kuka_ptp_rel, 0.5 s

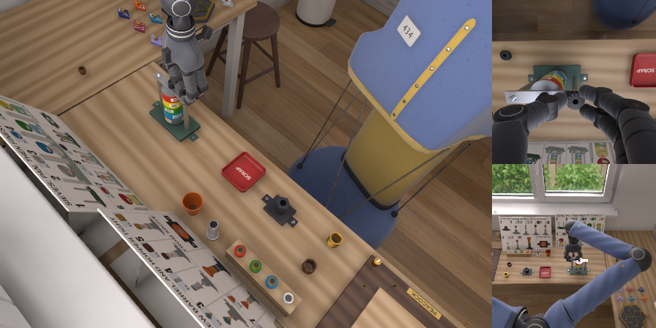R joints 119 43 -114 119 -77 16 60, 663 -233 917, 0 -1 -100, -23 97 0, 16, tips 0 -21 176, 15 16 177, -15 19 177. Torso joints 560. Base. Camera 894 359 1621, -33 -41 -85, -87 48 11

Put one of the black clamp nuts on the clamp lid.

PTP_REL {A1 0.32, A2 -0.15, A3 -0.43, A4 -0.02, A5 0.22, A6 0.43, A7 50.70}
GRIP(1.3)
